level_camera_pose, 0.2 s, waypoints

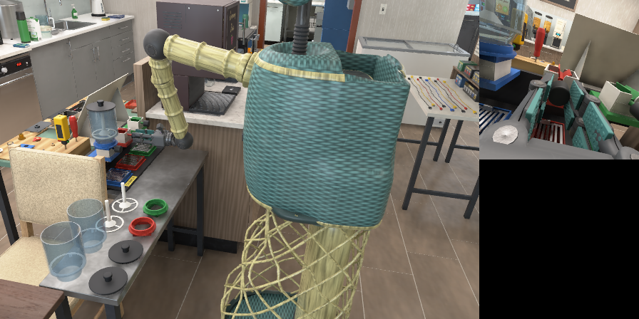R -452 781 1695, -98 3 19, 19 0 98, 29. Base. Camera 952, 2 46 89, 100 -4 0
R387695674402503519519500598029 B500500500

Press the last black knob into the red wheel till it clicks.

R386695674402503519519500598000
